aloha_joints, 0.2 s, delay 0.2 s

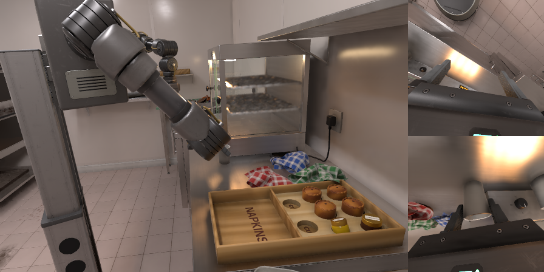R joints 39 13 -79 96 -8 -83 88, 522 -14 59, 64 0 -76, 0 100 0, 55. L joints 97 51 -106 126 -79 -2 164, 417 325 224, 0 0 -100, 0 100 0, 110. Torso joints 945. Base. Camera 32 -913 456, 39 87 -30, 90 -43 -7
[1.695, 0.895, -1.842, 2.204, -1.385, -0.040, 2.867, 1.00, 0.678, 0.222, -1.385, 1.673, -0.148, -1.447, 1.533, 0.50, 0.945, 0.000, 0.000, 0.000]

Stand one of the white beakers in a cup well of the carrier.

[1.695, 0.894, -1.842, 2.206, -1.385, -0.040, 2.869, 1.00, 0.625, 0.269, -1.289, 1.844, -0.176, -1.561, 1.473, 0.49, 0.945, 0.000, 0.000, 0.000]
